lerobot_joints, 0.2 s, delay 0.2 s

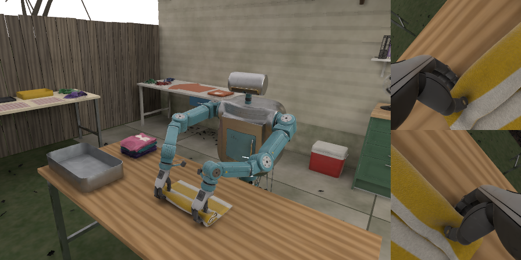R joints 95 12 -101 50 82 -62 39, 652 -116 829, -32 -1 -95, 95 4 -32, 23, tips 16 30 123, 21 67 124, 4 70 124. L joints 71 2 -34 48 24 -84 22, 657 123 829, -31 1 -95, -95 3 31, 25, tips 16 -29 123, 21 -66 124, 4 -71 124. Torso joints 245. Base. Camera 1403 690 1576, -72 -60 -34, -64 76 2
{"right_j1.pos": 94.6, "right_j2.pos": 12.3, "right_j3.pos": -100.9, "right_j4.pos": 49.9, "right_j5.pos": 81.6, "right_j6.pos": -62.3, "right_j7.pos": 39.5, "right_grip.pos": 24, "right_thumb_x.pos": 15.9, "right_thumb_y.pos": 30.5, "right_thumb_z.pos": 122.6, "right_index_x.pos": 20.7, "right_index_y.pos": 66.9, "right_index_z.pos": 124.3, "right_middle_x.pos": 4.1, "right_middle_y.pos": 70.4, "right_middle_z.pos": 123.9, "left_j1.pos": 71.0, "left_j2.pos": 2.3, "left_j3.pos": -34.3, "left_j4.pos": 48.0, "left_j5.pos": 24.4, "left_j6.pos": -84.1, "left_j7.pos": 21.5, "left_grip.pos": 26, "left_thumb_x.pos": 15.8, "left_thumb_y.pos": -28.9, "left_thumb_z.pos": 122.7, "left_index_x.pos": 21.2, "left_index_y.pos": -66.4, "left_index_z.pos": 123.7, "left_middle_x.pos": 4.0, "left_middle_y.pos": -70.9, "left_middle_z.pos": 124.2, "t1.pos": 245.3, "forward.pos": 0.0, "left.pos": 0.0, "turn_left.pos": 0.0}

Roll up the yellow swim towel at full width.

{"right_j1.pos": 97.0, "right_j2.pos": 15.7, "right_j3.pos": -105.0, "right_j4.pos": 58.8, "right_j5.pos": 79.4, "right_j6.pos": -58.8, "right_j7.pos": 46.7, "right_grip.pos": 3, "right_thumb_x.pos": 15.9, "right_thumb_y.pos": 39.9, "right_thumb_z.pos": 120.8, "right_index_x.pos": 20.9, "right_index_y.pos": 58.4, "right_index_z.pos": 123.2, "right_middle_x.pos": 4.1, "right_middle_y.pos": 63.3, "right_middle_z.pos": 124.2, "left_j1.pos": 67.5, "left_j2.pos": 4.4, "left_j3.pos": -34.8, "left_j4.pos": 56.3, "left_j5.pos": 23.0, "left_j6.pos": -85.4, "left_j7.pos": 23.8, "left_grip.pos": 4, "left_thumb_x.pos": 16.7, "left_thumb_y.pos": -39.7, "left_thumb_z.pos": 120.9, "left_index_x.pos": 21.1, "left_index_y.pos": -58.9, "left_index_z.pos": 123.2, "left_middle_x.pos": 4.1, "left_middle_y.pos": -63.3, "left_middle_z.pos": 124.3, "t1.pos": 244.7, "forward.pos": -0.1, "left.pos": 0.0, "turn_left.pos": 0.0}
